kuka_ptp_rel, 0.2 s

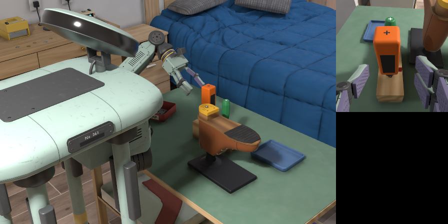R joints -72 88 64 72 42 104 70, 701 183 209, 3 -83 -56, -100 -4 0, 66. Torso joints 580. Base. Camera -456 -922 951, 60 65 -47, 72 -69 -4

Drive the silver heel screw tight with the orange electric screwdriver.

PTP_REL {A1 0.34, A2 -0.47, A3 0.37, A4 -0.69, A5 0.51, A6 0.09, A7 0.70}
